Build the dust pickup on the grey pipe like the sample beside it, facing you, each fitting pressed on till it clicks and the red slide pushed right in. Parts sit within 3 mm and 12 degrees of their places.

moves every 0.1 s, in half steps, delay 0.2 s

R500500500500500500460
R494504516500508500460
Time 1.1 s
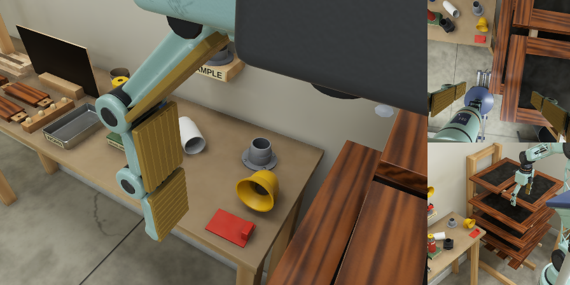C541 R512551269500600500584500446176e426402220

R485512539500520500460
R475522563500532500500
R466528581500542500460
R461534592500548500460
R457538597501550502467
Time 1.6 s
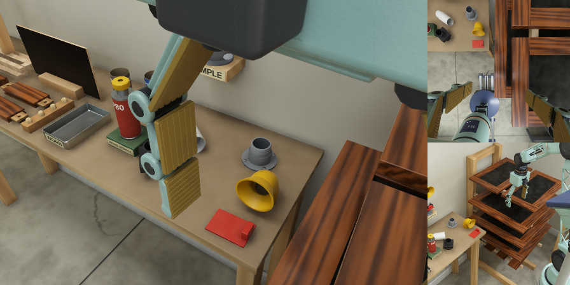C541 R508554279500600499573499431143e427402223

R460544598504552502500
R463546598504552502500
R464550597504550502500
R467554597504550502500
R468556595504550502500
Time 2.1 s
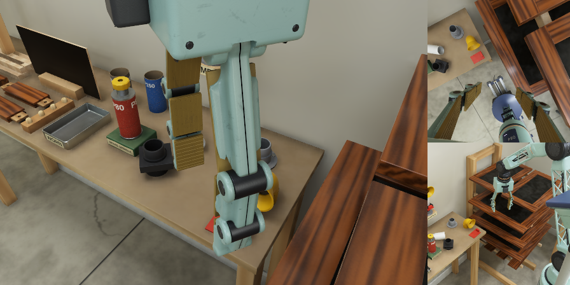C541 R498565304500600497533497406103e432407239

R468556595503552501500
R466554596504552499500
R466554596504550499500
R468556595504550499500
R468558595504552499500
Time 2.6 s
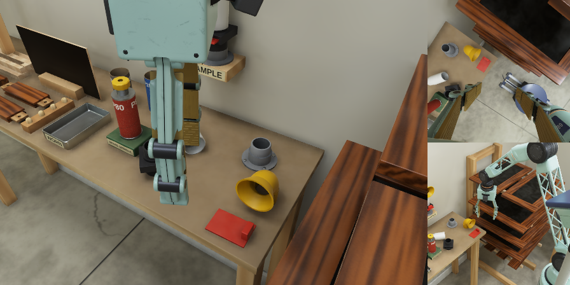C541 R489580330499600497485497401103e437416260

R466556596504552499500
R468554595504550499500
R467556593504550499500
R467558593504552499500
R468560595506552498500
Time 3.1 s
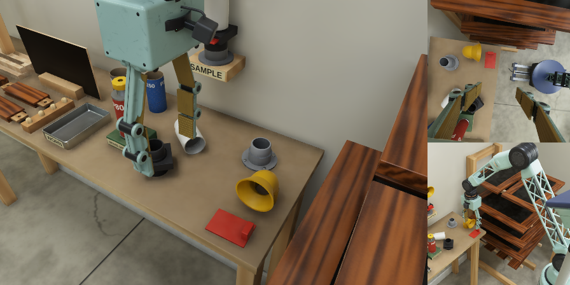C541 R480595355499600496441496419103e438428282

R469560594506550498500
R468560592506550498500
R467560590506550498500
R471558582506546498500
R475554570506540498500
